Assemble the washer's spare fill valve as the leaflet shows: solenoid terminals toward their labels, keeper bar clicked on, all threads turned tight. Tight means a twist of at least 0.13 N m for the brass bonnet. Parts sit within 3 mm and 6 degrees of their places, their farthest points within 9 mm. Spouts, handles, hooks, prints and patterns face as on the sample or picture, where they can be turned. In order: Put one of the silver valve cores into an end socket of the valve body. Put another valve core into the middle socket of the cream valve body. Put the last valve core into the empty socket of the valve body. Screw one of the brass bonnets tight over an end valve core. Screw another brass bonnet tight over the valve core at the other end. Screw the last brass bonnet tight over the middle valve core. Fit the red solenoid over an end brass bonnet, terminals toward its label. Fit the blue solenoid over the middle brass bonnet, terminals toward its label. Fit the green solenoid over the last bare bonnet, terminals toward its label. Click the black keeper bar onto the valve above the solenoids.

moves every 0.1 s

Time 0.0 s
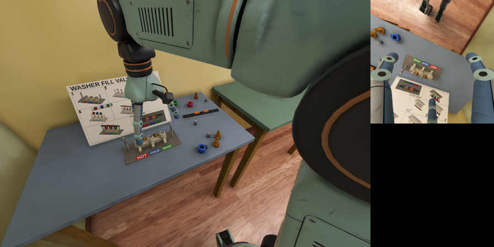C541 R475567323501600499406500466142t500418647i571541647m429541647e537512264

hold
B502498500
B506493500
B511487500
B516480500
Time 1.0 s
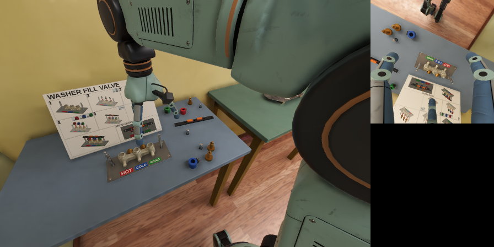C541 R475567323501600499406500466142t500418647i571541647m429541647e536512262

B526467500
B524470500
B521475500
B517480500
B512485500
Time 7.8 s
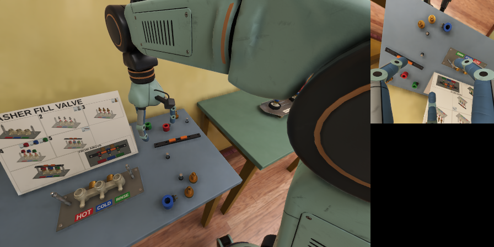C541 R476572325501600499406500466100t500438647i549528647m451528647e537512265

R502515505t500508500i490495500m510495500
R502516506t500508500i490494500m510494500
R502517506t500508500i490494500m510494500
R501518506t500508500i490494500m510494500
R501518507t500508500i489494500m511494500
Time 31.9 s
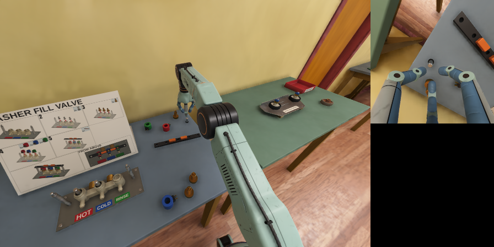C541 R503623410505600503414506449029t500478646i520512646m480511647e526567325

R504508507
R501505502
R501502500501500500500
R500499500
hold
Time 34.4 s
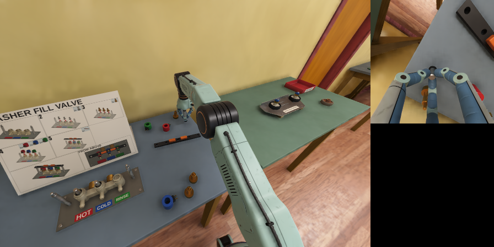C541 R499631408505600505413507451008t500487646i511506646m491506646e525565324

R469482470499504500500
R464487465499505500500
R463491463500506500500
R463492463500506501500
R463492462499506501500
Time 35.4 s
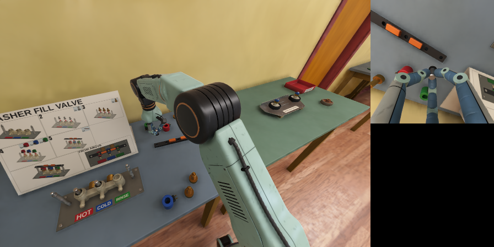C541 R462621366506600504405507470008t500487646i511506646m491506646e512540300

R470493458499506500500
R471493457499506501500
R472492456499505501500
R474492455499505500500
R475492454499506500500
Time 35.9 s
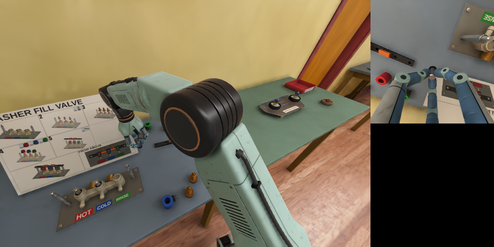C541 R447617342506600502402506480008t500487646i511506646m491506646e508533288

R476492454499506501500
R476493454499505501500
R477494455499505500500
R479497459499506500500
R482501464499506500500i488493493m511492493
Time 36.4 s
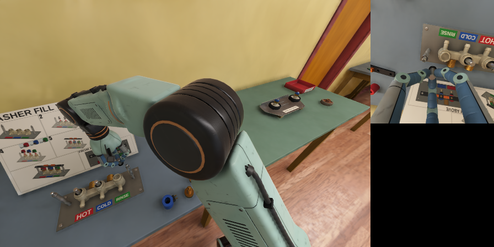C541 R435614318506600501401506491008t500487646i511506646m491506646e505529278

R486507473499505500500
R491512482499505500500
R495513490500505501500
R498509496500504501500
R500504500
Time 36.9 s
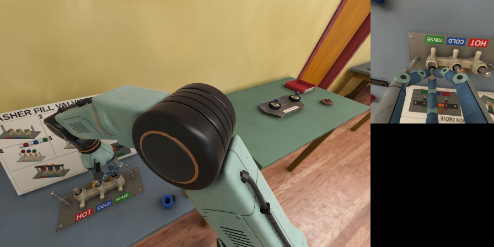C541 R431619310505600501400505500008t500487646i511506646m491505646e503530276

hold
hold
hold
R501502500499500501500
R502504500499500502500
R502507500
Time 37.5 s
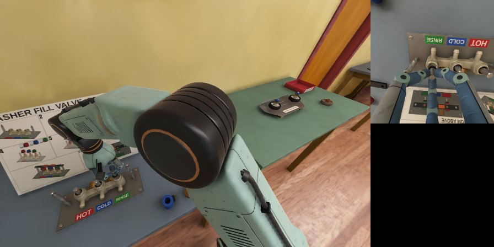C541 R432621311504600500400504500008t500487646i511506646m491505646e503529276

R502510500
R501511500
R501509500
R501506500
R500504500
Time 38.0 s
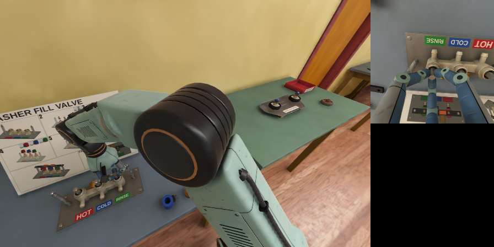C541 R432625311504600500400504500008t500487646i511506646m491505646e503530276

hold
hold
hold
Rt500505498i494496497m506497497
R500499500t500501500i499500500m501500500
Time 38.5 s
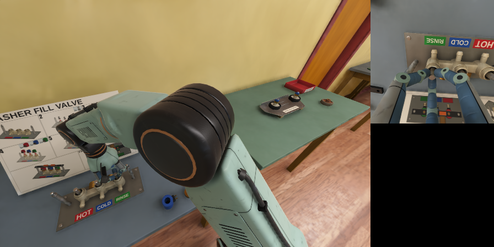C541 R432626311504600500400504500008t500487646i511506646m491505646e502530277

Rt500498500i502501500m498501500
Rt500496500i503502500m496502500
Rt500495499i504502499m496502499
Rt500497500
Ri502501500m496502500
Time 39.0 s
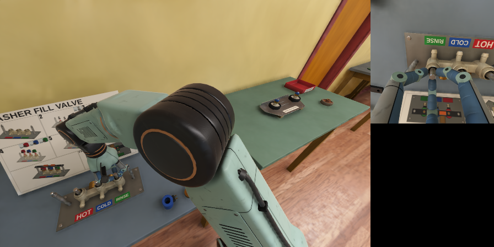C541 R432626311504600500400504500018t500482646i515509646m486508646e503530276

R500497500
R501490501
R503483506
R507475516
R512473527500498500500t500492500i506504500m494504500
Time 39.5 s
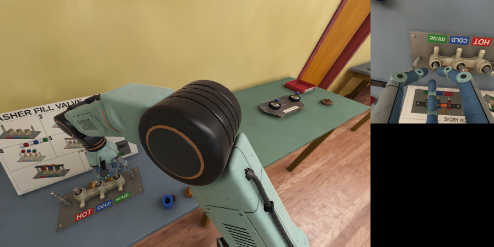C541 R434618314504600500400504500021t500481647i516509646m484509647e505529277

R518479538501494500500
R522487546503490499500t500494500
R524494549504486499500
R524499550504483499500
R524502549504482498500
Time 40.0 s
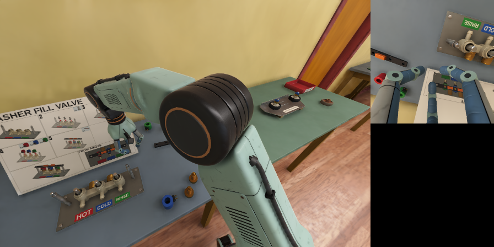C541 R445612338504600504402504479035t500474647i522513646m478513647e509530284

R524504550504482497500
R524505549504482497500
R524504548504482498500
R524504548504482497500
R524504549505482497500
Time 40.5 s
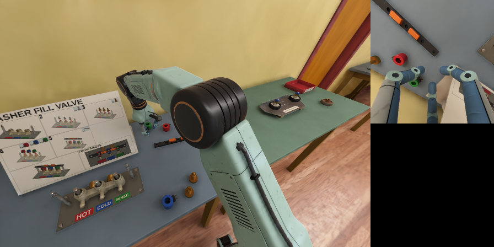C541 R458614366505599512416511447035t500474647i522513646m478513647e511536294

R524505549505482497500
R524505549504482496500
R524505549504482496500
R523505548504483496500
R524504549504483495500
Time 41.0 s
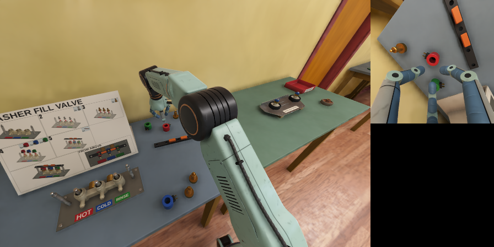C541 R471617393506598520439519423035t500474647i522513646m478513647e514546307

R524505549504483495500
R523505548504482495500
R521505544504482495500
R518507536504483494500
R513509526504484494500
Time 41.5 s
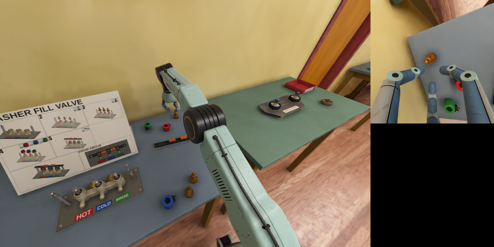C541 R483620417507596528469529409035t500474647i522513646m478513647e515568321

R506509515503487495500
R502507508503491497500
R500504503502495499500
hold
hold
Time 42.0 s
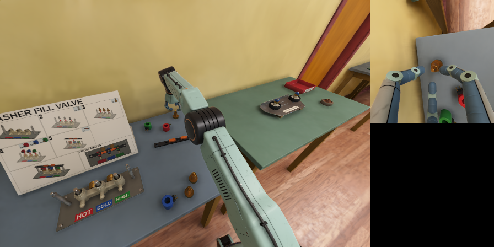C541 R484623422507594533485533407035t500474647i522513646m478513647e516570323

R500500500
R500502500
R500507500
R499512501
R499517502
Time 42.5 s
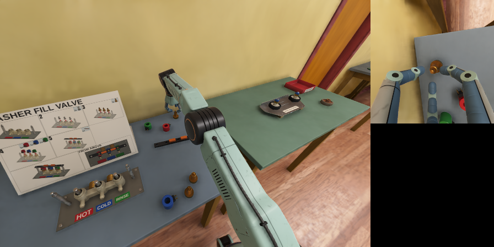C541 R484626422507594533485533407035t500474647i522513646m478513647e516570323

R500519503t500506500i496498500m504497500
R501517503
R501512502t500506500i496498500m504497500
R500508501t500506500i496497500m504497500
R500505501t500505500i496497500m504498500
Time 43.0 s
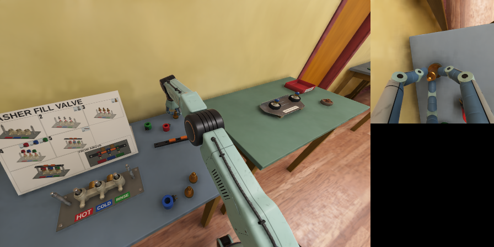C541 R484634423507594533485533407022t500482647i517510646m483510647e516572324

Rt500506500i496497500m505498500
R500500500t500506500i496498500m505498500
Rt500502499i498499499m502499499
Rt500506497i492496496m507495496
Rt500510494i487492492m513492492
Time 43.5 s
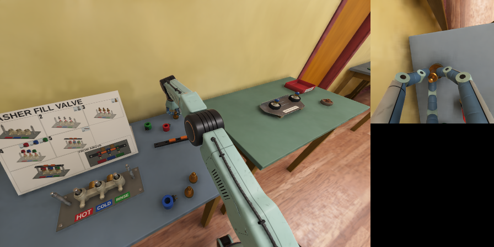C541 R484634423507594533485533407016t500486647i515509646m485509647e516573324

Rt500512493i485491491m515491491
R500498499t500511494i485492492
R499492497t500510495
R496484492
R492477482
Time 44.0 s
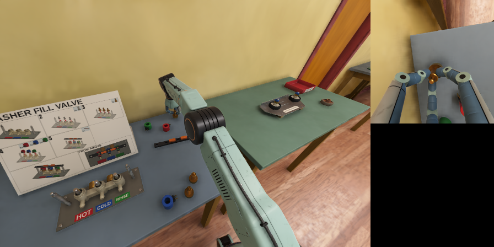C541 R483629420507594533484533407014t500487646i515508646m486508646e516569322

R487473471
R482476462499499500500
R479483456
R477488454499499500500
R477490454
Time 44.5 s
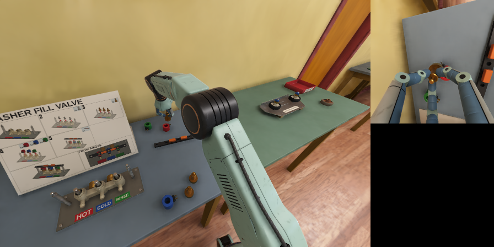C541 R473619398506594532486533407014t500487646i515508646m486508646e515546308

R477492453499499500500
R477493453499498500500
R477492454
R477492454499499500500
R477493454
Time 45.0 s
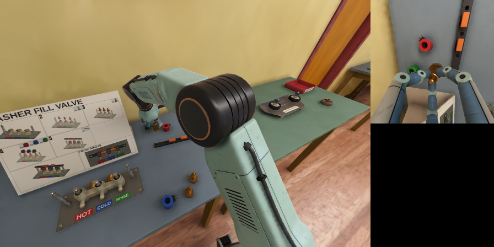C541 R461615373506594532488533406014t500487646i515508646m486508646e514533292

R477493454498499500500t500509496i484493492m515493492
R477492453
R477493453499499500500
R477493454
R477492453499498501500
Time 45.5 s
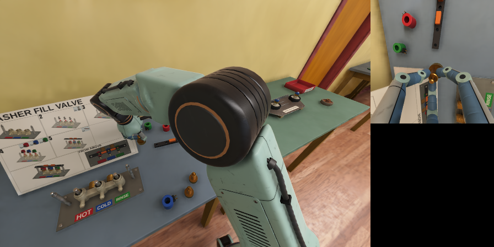C541 R448611347505595532490532406014t500487646i515509646m486508646e513526280

R477493453
R477493454499499500500
R477493454499499500500
R478493456499499500500
R480494460499499500500
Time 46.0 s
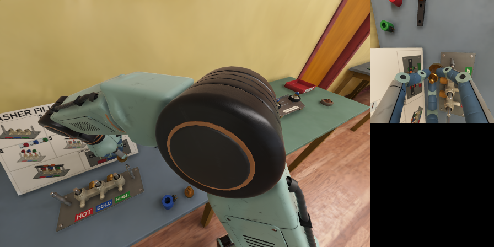C541 R436607322504595531492532406014t500487646i515509646m486508646e511523271

R483496466499499500500
R487500472
R491504480499499500500
R495506490
R498506497499499501500
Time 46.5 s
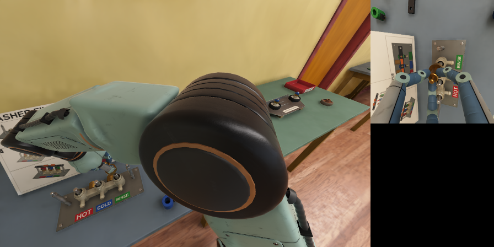C541 R431608311504595531493531405014t500487646i515509646m486508646e508523267

hold
Rm516494492
R500500500
hold
R500501500498500500500
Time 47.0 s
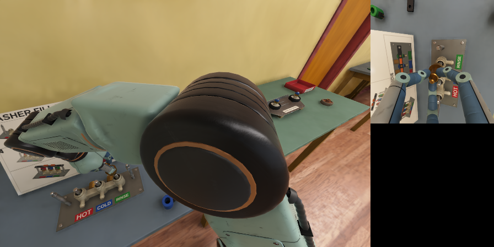C541 R431609311503595530494530405014t500488646i515509646m486509646e508523267

R501503501494500501500
R502506502493500501500
R503511502495500501500
R503516502
R502518501t500508496i483494491
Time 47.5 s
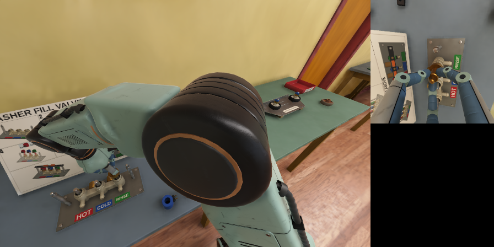C541 R432615311501598522493522403014t500488646i515509646m486509646e508524270

R501516500
R500513500
R501511499
R500508499
R500504500
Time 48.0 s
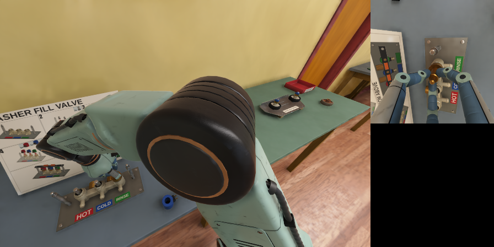C541 R432621311501598522493522403014t500488646i514509646m486509646e506525271

hold
hold
R501502500497500500500
R501502501493500500500
R501502501489500500500
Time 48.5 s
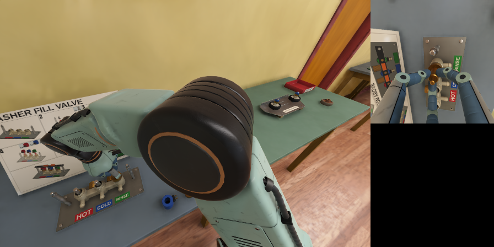C541 R432621311501599515493515401014t500488645i514509646m486509646e506526272

R501502500487500500500
R501502500488500500500
R501501499490504500500
R501501498494522500500t500506497i483493491m517495491
R501501498498542500500
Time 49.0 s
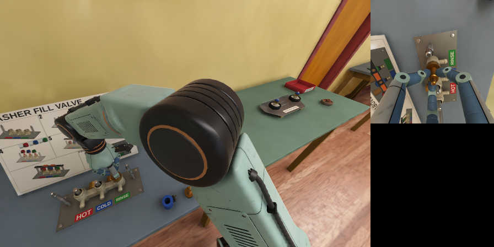C541 R432621311501600499471499404014t500488645i514509646m486508646e505528276

R501501498500552499500
R500501498500554499500
R500501499500554500500
R500500499500555500500
R499500499500554500500
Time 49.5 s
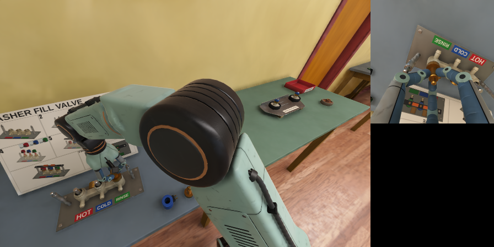C541 R432621311501600499403501475014t500487645i515508646m486509646e505528276

R499501500500553500500
R499500500500553500500
R499500500500553500500i482496491m516494491
R499500501500553500500
R499500501500553500500
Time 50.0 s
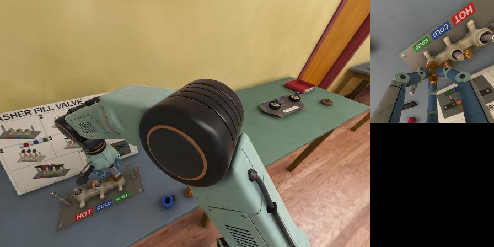C541 R432621310502600499427502568014t500487645i515508646m487509645e505528276

R499500502500553500500
R499500502501554500500
R499500502501554500500
R500500502501553500500
R500500503501554500500
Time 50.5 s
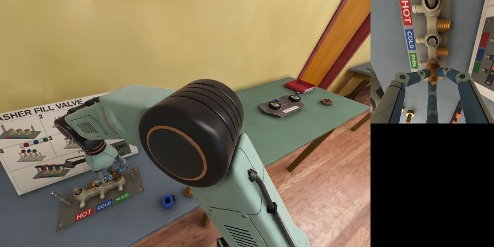C541 R432622310501600499519501598014t500486646i515507646m487508645e505528276

R501500503500553500500m515494492
R501500503500553500500
R501500503500554499500
R502500502501554499500i481496491
R502500502501553499500
